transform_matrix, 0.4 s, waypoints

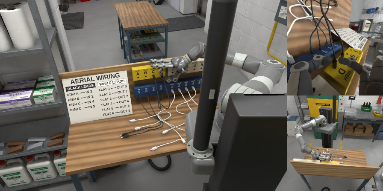R 612 270 224, -9 80 -60, -11 59 80, 18, tips 0 -22 158, 30 124 157, 0 19 160, -30 123 158. Base. Camera -558 301 944, 80 7 -59, 5 -100 -4
matrix: -0.990 -0.108 -0.092 0.612 -0.138 0.590 0.795 0.270 -0.031 0.800 -0.599 0.224; gripper: 0.018; thumb: 0.000 -0.022 0.158; index: 0.030 0.124 0.157; middle: 0.000 0.019 0.160; ring: -0.030 0.123 0.158
base: 0.000 0.000 0.000

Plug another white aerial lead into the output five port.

matrix: -0.983 -0.137 -0.122 0.594 -0.181 0.606 0.774 0.246 -0.033 0.783 -0.621 0.243; gripper: 0.017; thumb: 0.000 -0.021 0.158; index: 0.030 0.124 0.158; ring: -0.030 0.125 0.156
